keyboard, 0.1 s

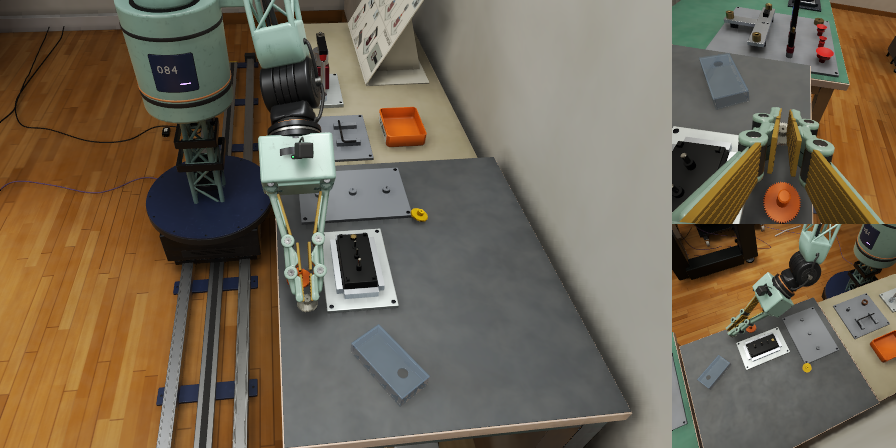R -36 624 478, 10 57 -82, -99 0 -12, 9. Base. Camera 684, 1 71 70, 100 -2 0

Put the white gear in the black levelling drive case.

> d7 r16 w11 q1 x9
